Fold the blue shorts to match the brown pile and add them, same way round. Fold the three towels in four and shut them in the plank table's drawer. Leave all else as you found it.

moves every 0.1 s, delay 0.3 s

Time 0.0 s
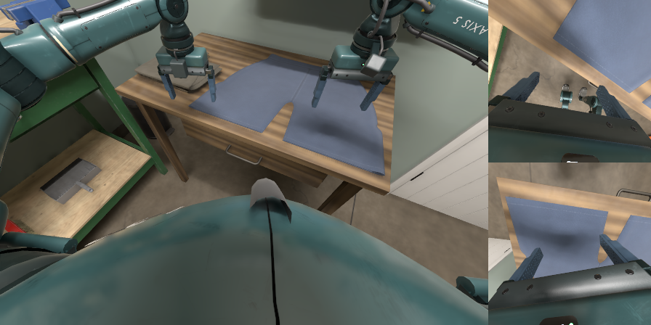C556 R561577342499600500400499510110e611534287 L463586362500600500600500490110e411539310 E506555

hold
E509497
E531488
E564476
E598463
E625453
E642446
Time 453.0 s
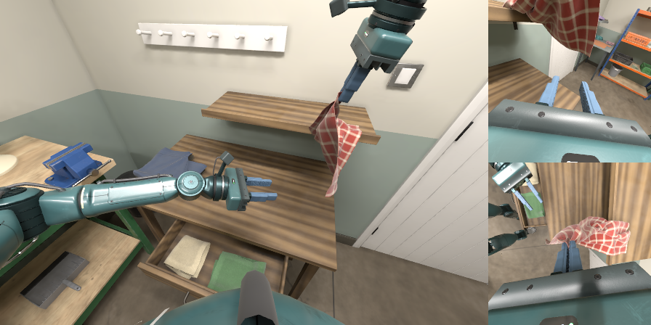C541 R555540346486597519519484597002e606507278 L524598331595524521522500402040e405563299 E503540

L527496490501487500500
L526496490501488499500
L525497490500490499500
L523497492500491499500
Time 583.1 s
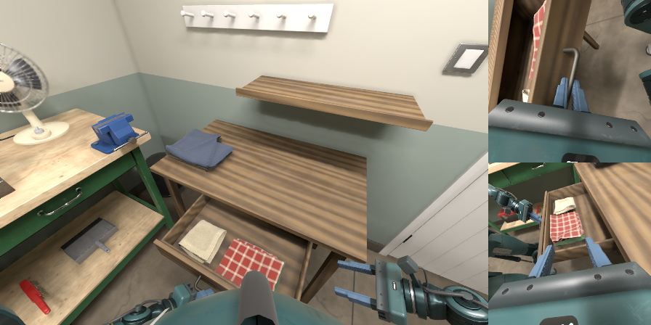C541 R562636292422547541546500589060e627574207 L474678291565562544469574440010e388597237 E503540

L510499519
L511499519501500499500
L511499520
L512499521
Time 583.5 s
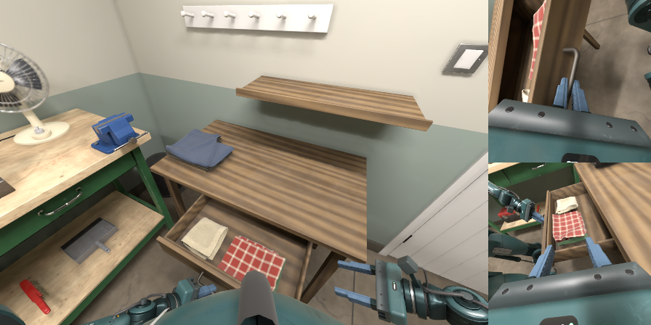C541 R562636292422547541546500589060e627575207 L477678295564563544469574440010e389598243 E503540

L512499522
L513499523
L513499523
L513499523
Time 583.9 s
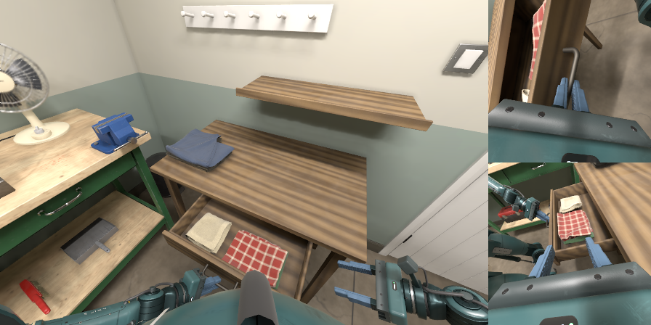C541 R562636292422547541546500589060e627575207 L480678302564563544469574440010e392599250 E503540

L513499523
L514499524
L514499525
L514498525
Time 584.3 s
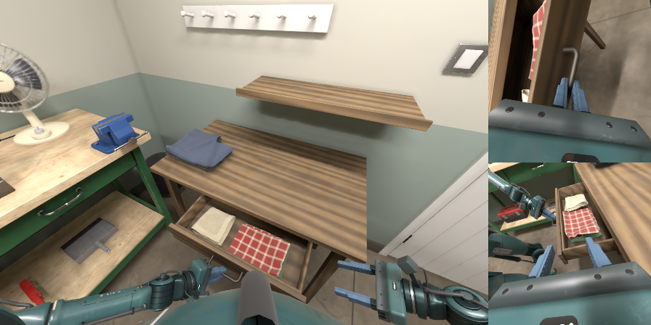C541 R562636292422547541546500589060e627574207 L484678309565563543469574440010e395600258 E503540

L514498524
L514498524
L514498524
L514498524
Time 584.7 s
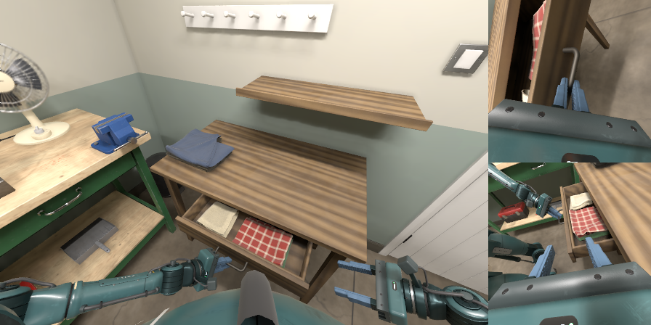C541 R562636292422547541546500589060e627575207 L488678318565563543469574440010e400600266 E503540

L514498523
L514498523
L514498523
L514498522
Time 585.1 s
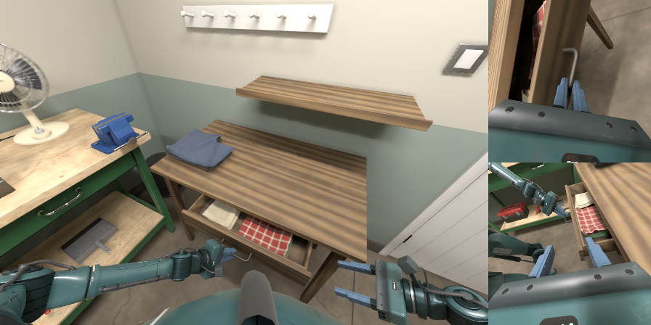C541 R562636292422547541546500589060e627574207 L492678326565563543469574440010e405599273 E503540

L513498521
L513498520501500500500
L512498520
L512498518
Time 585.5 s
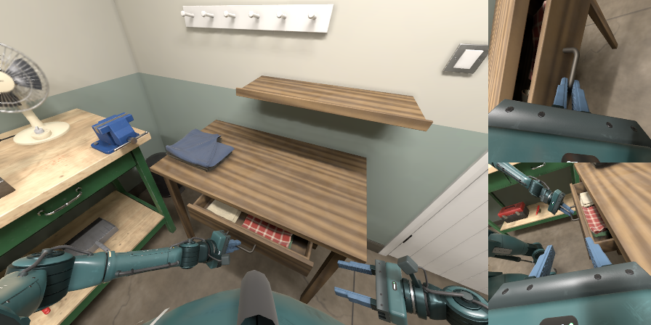C541 R562636292422547541546500589060e627574207 L496678333565562543469574440010e410598279 E503540

L511498517
L511498516
L510498515
L509498512
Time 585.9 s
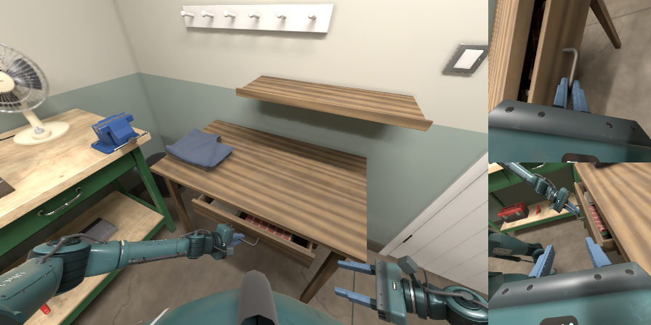C541 R562636292422547541546500589060e627574207 L499678339565563543469574440010e415597284 E503540

hold
hold
hold
L505498505
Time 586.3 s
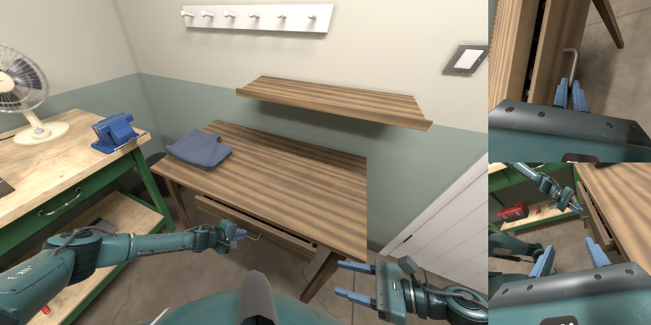C541 R562636292422547541546500589060e627574207 L501678343565563543469574440010e418596287 E503540

L506498507
L507498508
L507498509
L507498509
L507498509
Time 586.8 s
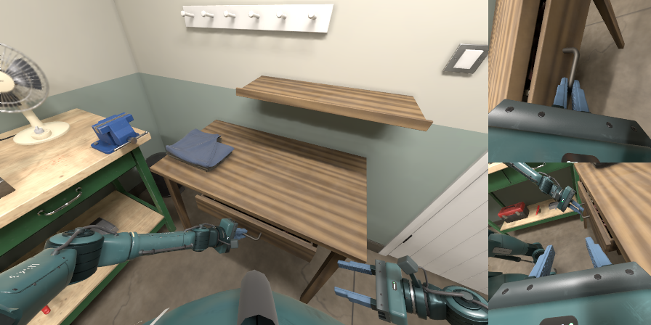C541 R562636292422547541546500589060e627574207 L501678344565563543469574440010e419596287 E503540

L507498508
L506498508
L507498508
L507498509
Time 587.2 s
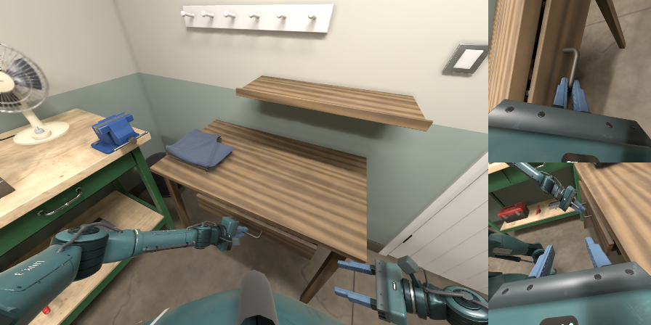C541 R562636292422547541546500589060e627574207 L502678346565563543469574440010e420595288 E503540

L507498509
L507498509
L506498508
L506498508
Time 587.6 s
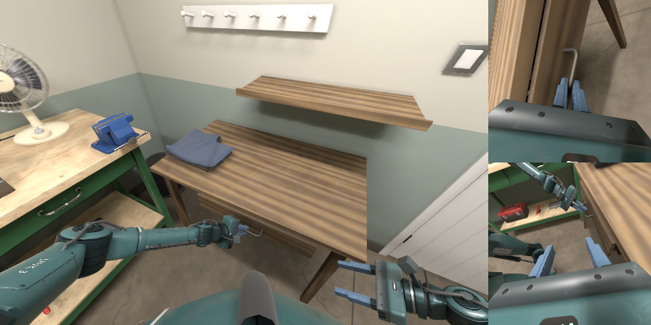C541 R562636292422547541546500589060e627575207 L503678348565563543469574440010e422595290 E503540

L506498508
L507498509
L507498509
L506498509
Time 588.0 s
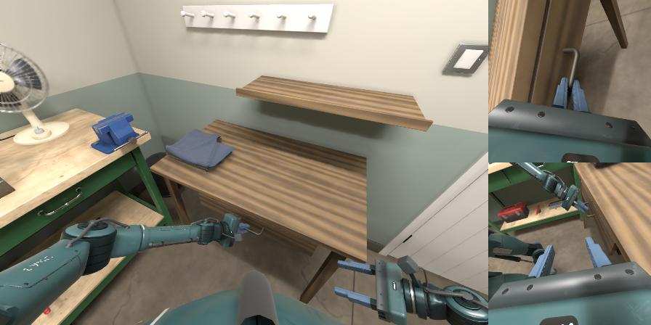C541 R562636292422547541546500589060e627574207 L504678349565563543469574440010e424594291 E503540

L506498509
L507498510
L500501501500500500500
hold
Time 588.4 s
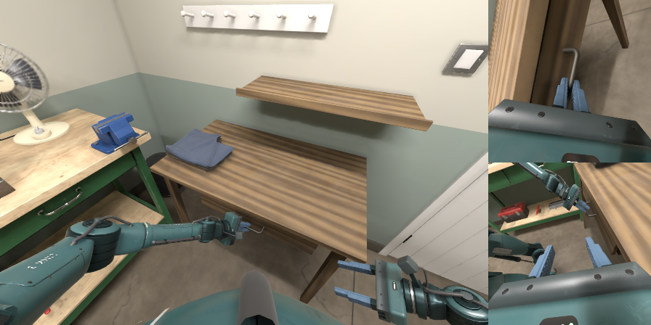C541 R562636292422547541546500589060e627575207 L505678351565563543469574440010e425594292 E503540

hold
L501501501
hold
hold
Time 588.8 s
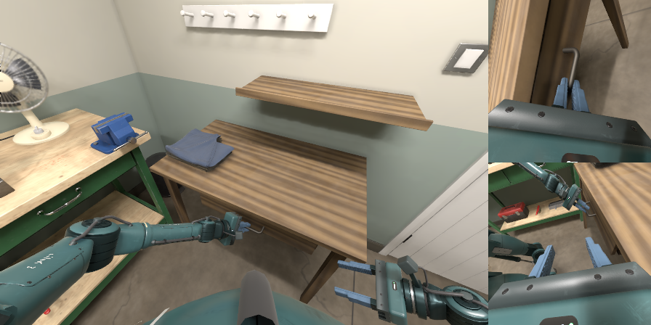C541 R562636292422547541546500589060e627575207 L504678350565563543469574440010e425594291 E503540

L500500500
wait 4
L500500500500500500515
hold
hold
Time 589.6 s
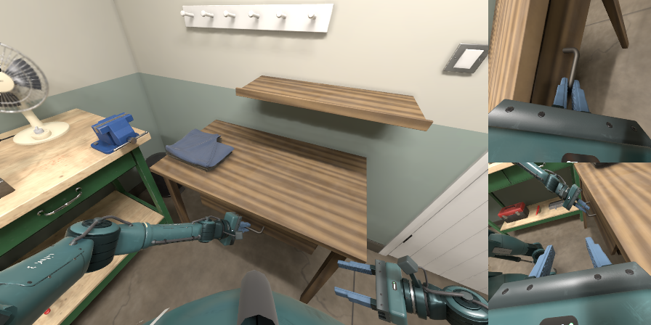C541 R562636292422547541546500589060e627574207 L504678350565563543469574440010e425594291 E503540

hold
L498499498
L493495496
L488490494500500500504
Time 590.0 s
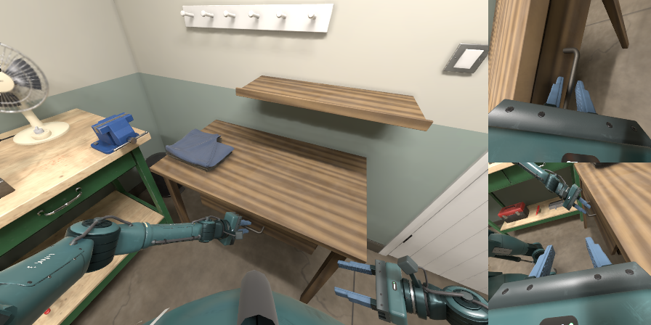C541 R562636292422547541546500589060e627574207 L504677350565563543469574440025e425594291 E503540

L486486492
L485485490499500500507
L484484488498500501500
L482483486497500502506
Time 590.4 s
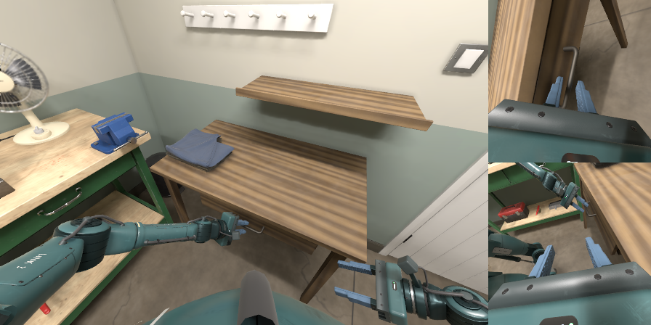C541 R562636292422547541546500589060e627574207 L500674348565563543469574440029e418592290 E503540

L482483484496500502500
L481482484495500503506
L481481484494500503500
L481481484494500503506
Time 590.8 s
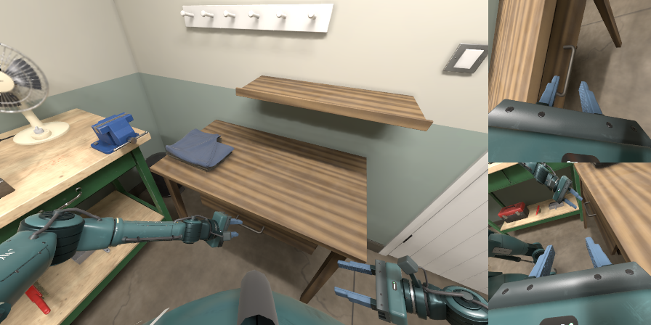C541 R562636292422547541546500589060e627575207 L493667342563566541467570437039e408583291 E503540

L481481483494501503500
L481481483495501503506
L482481483495500503500
L483481482494500503505
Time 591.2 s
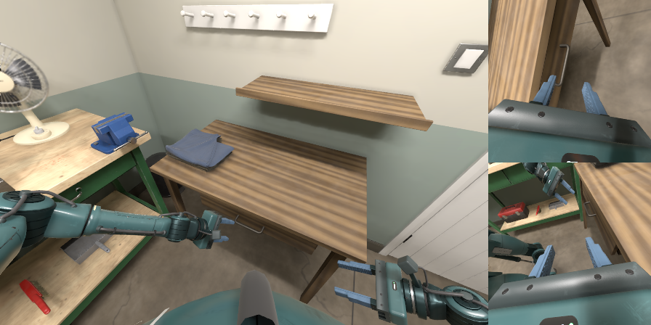C541 R562636292422547541546500589060e627575207 L484657334560572534464563431056e400570293 E503540

L484481483494500503500
L485483484495500503504
L487485485496500502500
L488486486496500502504
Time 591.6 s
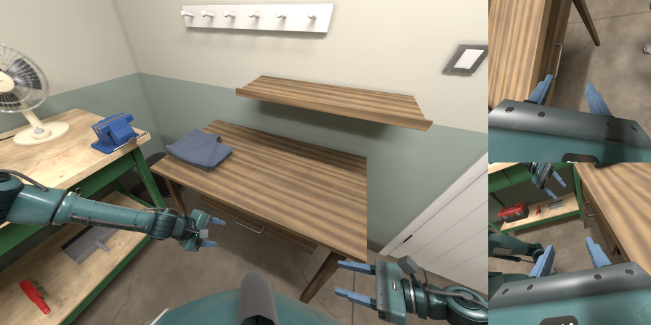C541 R562636292422547541546500589060e627575207 L478650328557576529462556427062e395557293 E503540

L490487487496500502500
L493490491
L496495496
L499499499
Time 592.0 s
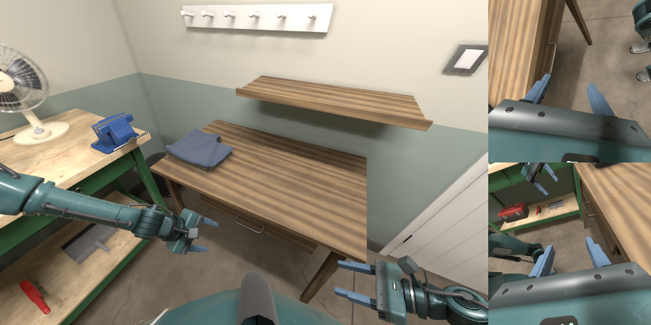C541 R562636292422547541546500589060e627575207 L473644321555580525461551423070e392547292 E503540

hold
hold
hold
hold
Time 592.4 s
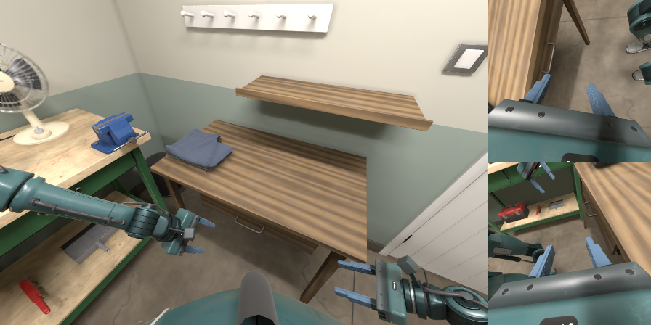C541 R562636292422547541546500589060e627574207 L472642320555580525461550423070e391545292 E503540

hold
hold
hold
hold
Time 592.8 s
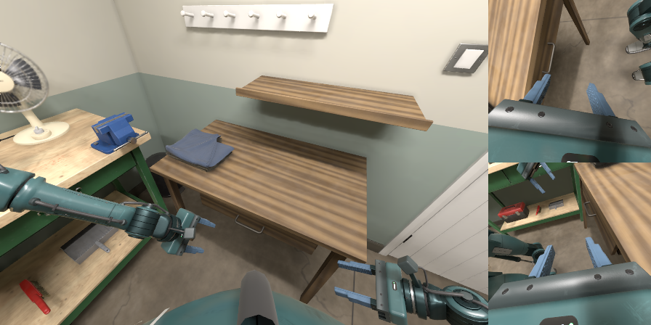C541 R562636292422547541546500589060e627574207 L472642320555580525461550423070e391545292 E503540

hold
hold
hold
hold
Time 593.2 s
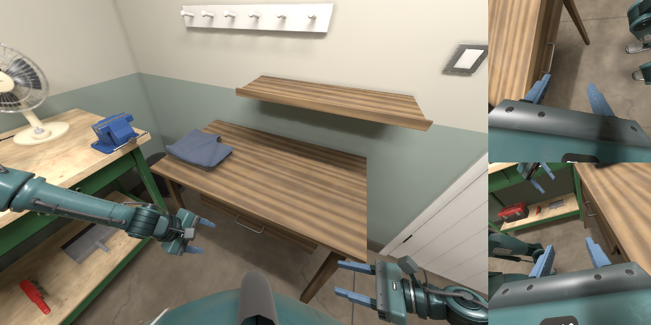C541 R562636292422547541546500589060e627574207 L472643320555580525461550423070e391545292 E503540

done
